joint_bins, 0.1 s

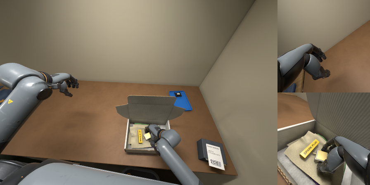R joints -14 23 -45 114 8 -51 28, 364 -20 38, -16 25 -95, 92 39 -6, 29, tips 17 15 123, 26 77 125, 6 44 75, -13 40 66. L joints -25 55 29 143 50 -78 30, 426 407 360, 8 1 -100, -99 -11 -8, 40, tips 17 -19 124, 26 -75 125, 6 -75 125, -15 -75 121. Torso joints 834. Base. Head 9 49. Camera 127 12 746, 65 10 -75, 15 -99 0

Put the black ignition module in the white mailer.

128 129 128 136 127 120 129 76 128 128 128 128 128 128 128 128 128 128 128 128 128 128 128 128 128 128 128 107 128 128 128 128 128 128 128 128 128 128 128 128 128 128 128 128 128 128
